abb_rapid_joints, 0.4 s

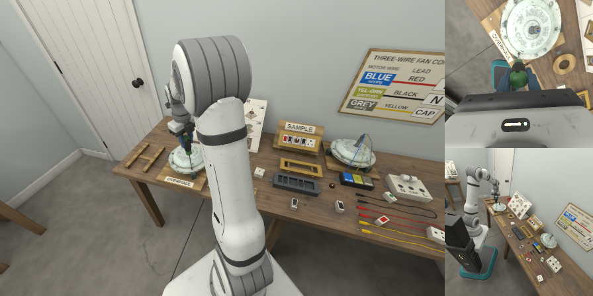R joints 11 17 106 0 57 -25, 537 -94 221, 1 -1 -100, 24 -97 1, 31. Torso joints 466. Base. Head -35 43. Camera -9 103 706, 60 -42 -68, -57 -82 0
MoveAbsJ [11.0,16.8,105.5,-0.5,57.2,-24.6], vmax, fine, tool0;
g_MoveTo 30.9;
Set_torso [466.4];
Set_base [0.0,0.0,0.0];
Set_head [-34.8,42.6];

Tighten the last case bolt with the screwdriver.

MoveAbsJ [11.3,17.2,105.7,-0.1,56.8,31.4], vmax, fine, tool0;
g_MoveTo 21.7;
Set_base [-0.3,0.0,0.0];
